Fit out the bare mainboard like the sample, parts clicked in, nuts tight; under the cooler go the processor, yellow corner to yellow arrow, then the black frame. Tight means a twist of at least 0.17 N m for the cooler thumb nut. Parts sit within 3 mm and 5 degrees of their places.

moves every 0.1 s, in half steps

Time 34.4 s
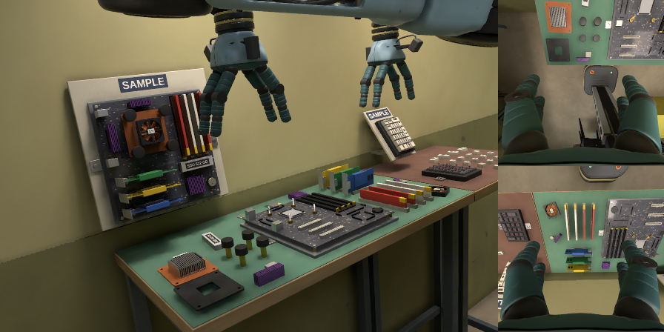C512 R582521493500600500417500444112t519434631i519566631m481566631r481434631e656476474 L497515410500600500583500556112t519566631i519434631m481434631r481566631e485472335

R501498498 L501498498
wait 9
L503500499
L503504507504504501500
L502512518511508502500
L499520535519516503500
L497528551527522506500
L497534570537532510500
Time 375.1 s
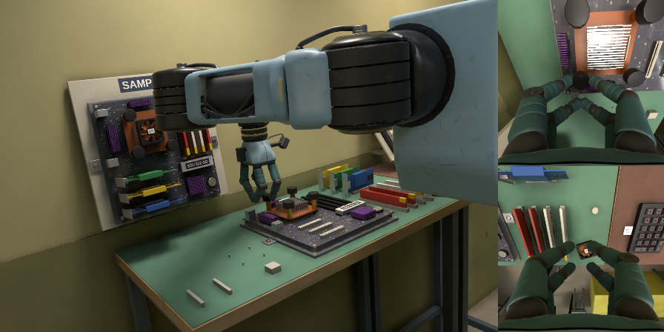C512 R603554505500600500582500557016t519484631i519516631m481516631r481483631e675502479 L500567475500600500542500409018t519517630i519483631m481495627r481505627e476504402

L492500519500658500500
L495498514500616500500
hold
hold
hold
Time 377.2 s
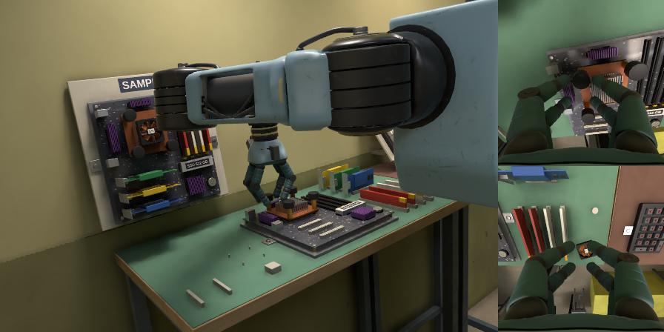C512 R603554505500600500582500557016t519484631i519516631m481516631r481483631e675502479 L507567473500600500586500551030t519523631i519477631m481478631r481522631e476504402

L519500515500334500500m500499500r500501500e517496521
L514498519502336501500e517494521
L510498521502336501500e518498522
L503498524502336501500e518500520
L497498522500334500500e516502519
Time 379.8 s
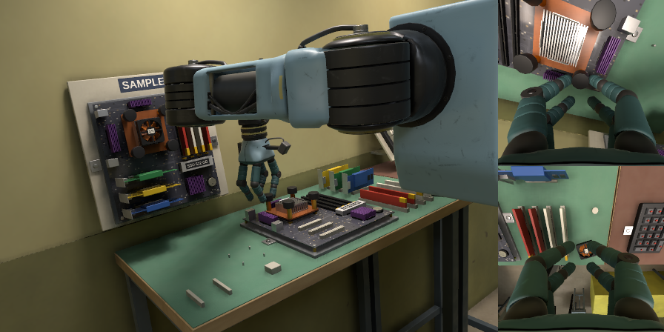C512 R603554505500600500582500557016t519484631i519516631m481516631r481483631e675502479 L501567480500600500435500424022t519518632i519480632m481484631r481517631e479503406

L519500508500634500500t500485494i500523491m500519492r500482492
L524498507500654500500t500473487i500539477m500535478r500466479
L525498503500662500500t500467480i500546466m500541468r500460469
L527498497500664500500t500470483i500543470m500528478r500472479
L526498491500664500500t500472485i500540474m500525482r500475483
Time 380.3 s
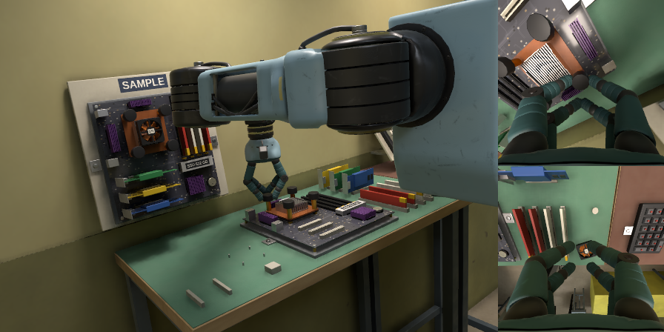C512 R603554505500600500582500557016t519484631i519516631m481516631r481483631e675502479 L505567481500600500401500512017t519516630i519483631m481496626r481505626e481504409

L525498485500664500500t500474486i500539475m500524483r500476484
L521498480500666500500t500474487i500538476m500523484r500477485e493496495
L517498475500666500500t500475487i500538477r500478485e491494492
L512498472500666500500i500537478m500522485r500478486
L506496470500664500500t499476488
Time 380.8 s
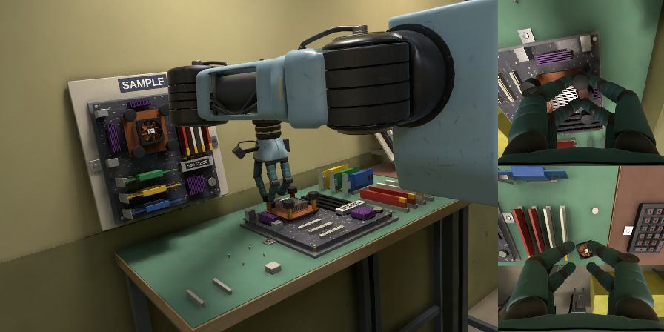C512 R603554505500600500582500557016t519484631i519516631m481516631r481483631e675502479 L509567478499600500468500595018t519516630i519482631m481496626r481506626e480504407

L500496468500664500500
L494498469500664500500
L488498472498664499500t500476488i500536479m500521486r500479487
L484496474498664499500
L480496479500664500500
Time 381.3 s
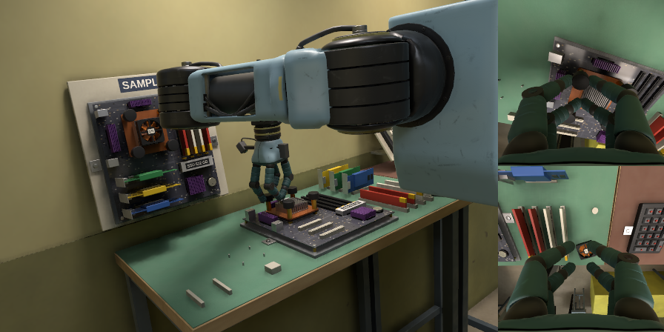C512 R603554505500600500582500557016t519484631i519516631m481516631r481483631e675502479 L508567474500600500572500570018t519516630i519482631m481496626r481506626e477504404

L477498484500664500500
L474498489500666500500
L472498495500666500500
L473496501500666500500
L475496507500664500500
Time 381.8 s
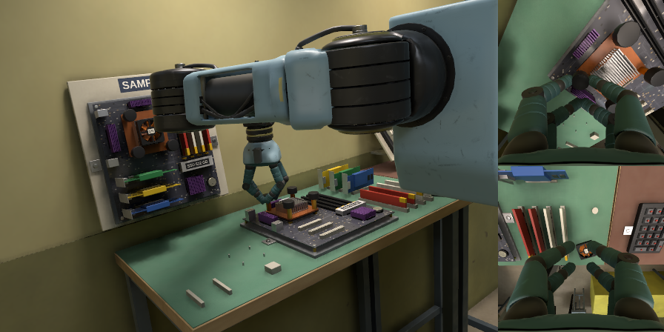C512 R603554505500600500582500557016t519484631i519516631m481516631r481483631e675502479 L503567473500600500594500465018t519516630i519482631m481496626r481506626e475505401

L479496512500664500500
L481496516500664500500
L488496521500666500500
L492496522500656500500e515494520
L497496515500616500500
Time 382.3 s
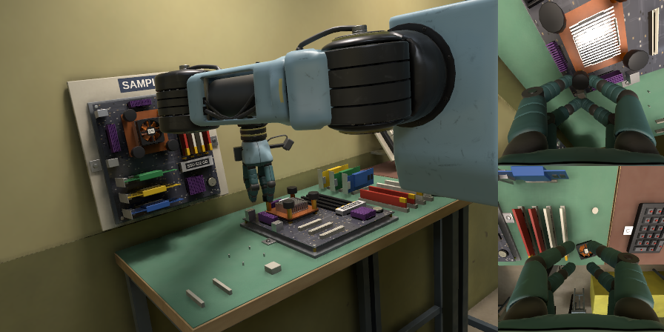C512 R603554505500600500582500557016t519484631i519516631m481516631r481483631e675502479 L500567476500600499510499401018t519516630i519482631m481496626r481506626e477505404

L497496508
hold
L498496499501508498500
hold
hold
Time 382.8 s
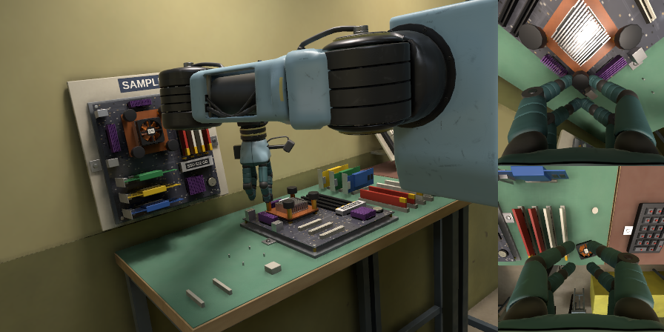C512 R603554505500600500582500557016t519484631i519516631m481516631r481483631e675502479 L500567478500600500481500402018t519516630i519482631m481496626r481506626e478504404

hold
L498496496500496500500t500488496i500520492m500511494r500489495
L498496496500486500500t500499500i500499500m500499500r500499500
L498496489500446500500t500502500i500498500m500498500r500502500
L499498480500402500500t500504500i500496500m500496500r500504500
